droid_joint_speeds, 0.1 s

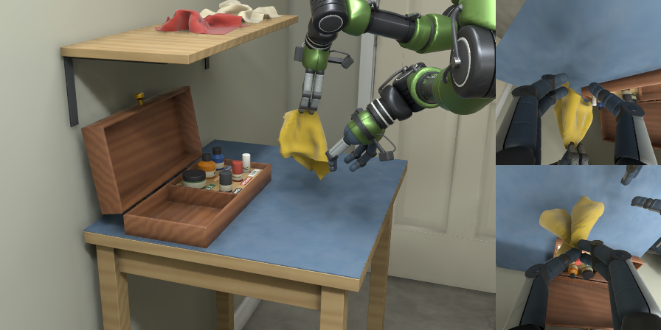R joints -35 -8 113 -42 -105 -83, 399 -90 213, 13 5 -99, -34 94 0, 0, tips 0 -5 143, 12 7 145, -12 8 145. L joints -69 -25 103 -53 -77 -38, 296 -2 115, 43 -38 -82, 67 74 0, 30, tips 0 24 145, 12 -23 147, -12 -23 147. Torso joints 839. Base. Camera 92 1270 559, 30 -90 -33, -95 -31 0

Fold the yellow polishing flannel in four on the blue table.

[0.00, 0.00, 0.00, 0.00, 0.00, 0.00, 1.00, 0.000, 0.000, 0.000, 0.000, 0.000, 0.000, 0.000, 0.000, 0.000, 0.00, 0.00, 0.00, 0.00, 0.00, 0.00, 0.76, 0.000, 0.000, 0.000, 0.000, 0.000, 0.000, 0.000, 0.000, 0.000, 0.000, 0.000, 0.000, 0.00]
